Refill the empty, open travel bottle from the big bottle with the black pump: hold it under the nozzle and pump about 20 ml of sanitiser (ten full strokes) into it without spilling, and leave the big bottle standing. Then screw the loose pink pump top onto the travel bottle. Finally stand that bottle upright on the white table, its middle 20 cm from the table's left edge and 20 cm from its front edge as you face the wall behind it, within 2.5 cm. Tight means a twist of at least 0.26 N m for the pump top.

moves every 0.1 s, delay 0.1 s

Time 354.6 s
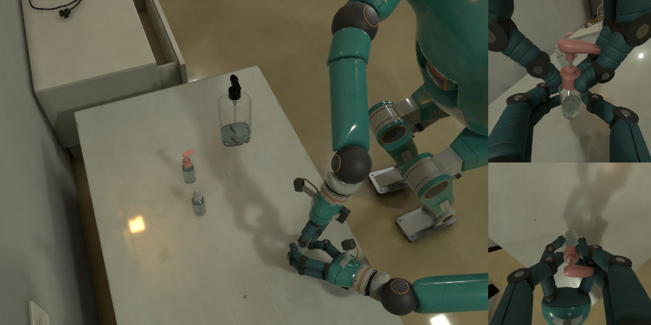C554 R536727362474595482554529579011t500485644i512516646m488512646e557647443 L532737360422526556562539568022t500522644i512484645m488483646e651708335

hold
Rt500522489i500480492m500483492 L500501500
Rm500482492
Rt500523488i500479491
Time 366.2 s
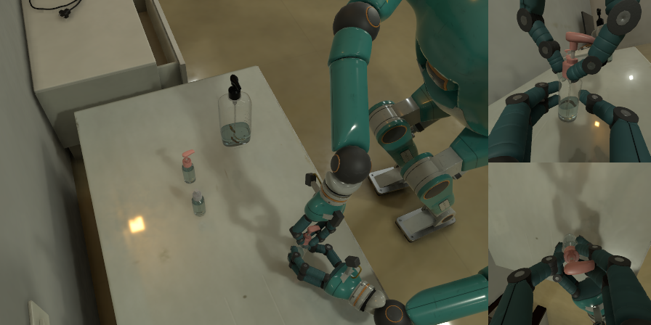C554 R536727362474595483587531539010t500486644i512516646m488511646e558647442 L533738359426507567565532569023t500520643i512481647m488480647e646717342

hold
hold
Lt500474489
hold
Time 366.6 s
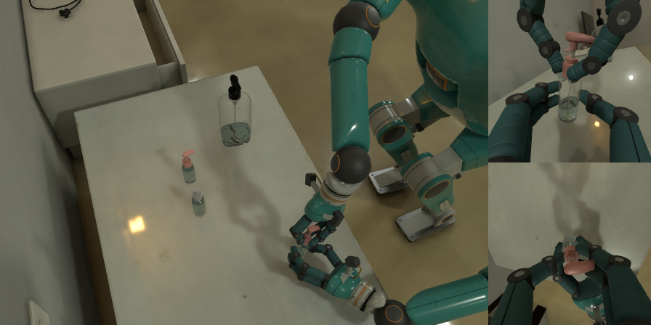C554 R536727362474595483587531539010t500486644i512516646m488511646e558647442 L533738359426507567565532569023t500520643i512481647m488480647e646717342

hold
hold
hold
hold
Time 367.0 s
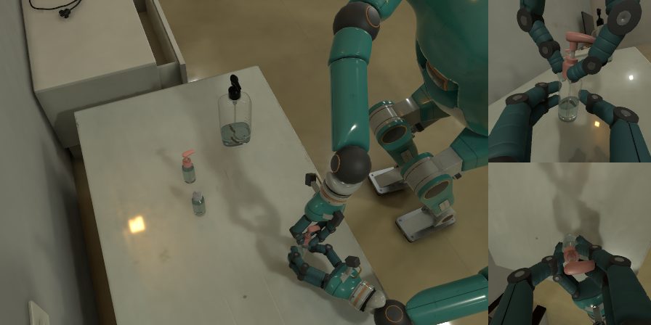C554 R536727362474595483587531539010t500486644i512516646m488511646e558647442 L533738359426507567565532569023t500520643i512481647m488480647e646717342

hold
hold
hold
hold
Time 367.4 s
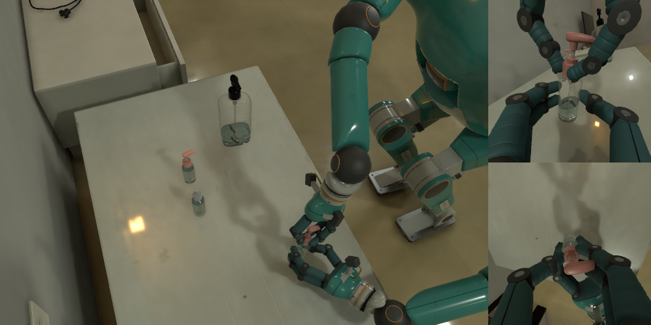C554 R536727362474595483587531539010t500486644i512516646m488511646e558647442 L533738359426507567565532569023t500520643i512481647m488480647e646717342

Lm500529486
hold
hold
hold
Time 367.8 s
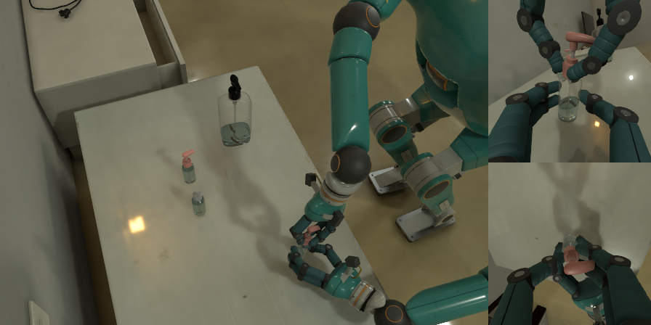C554 R536727362474595483587531539010t500486644i512516646m488511646e558647442 L533738359426507567565532569023t500520643i512481647m488480647e646717342

hold
hold
hold
hold
